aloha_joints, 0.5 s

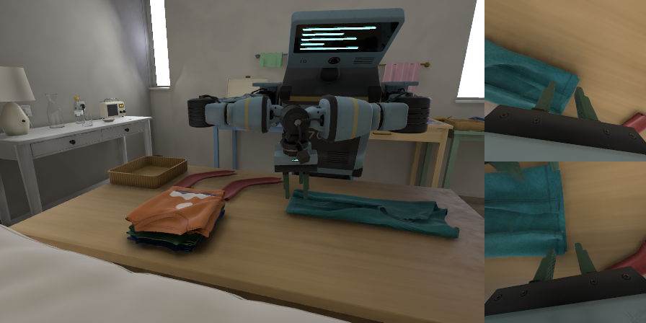R joints 121 33 -90 129 83 -87 90, 392 -85 55, 8 7 -99, 11 -99 -6, 38. L joints 124 -2 -92 71 93 -93 -100, 520 -61 59, -5 7 -100, 12 -99 -8, 38. Torso joints 300. Base. Camera 1246 4 354, -92 -28 -27, -29 96 0
[2.170, -0.040, -1.607, 1.233, 1.621, -1.622, -1.751, 0.35, 2.120, 0.576, -1.570, 2.251, 1.440, -1.518, 1.573, 0.34, 0.300, 0.000, 0.000, 0.000]

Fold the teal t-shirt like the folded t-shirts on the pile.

[2.151, -0.074, -1.614, 1.224, 1.604, -1.625, -1.874, 0.35, 2.097, 0.538, -1.574, 2.264, 1.389, -1.520, 1.775, 0.37, 0.300, 0.000, 0.000, 0.000]
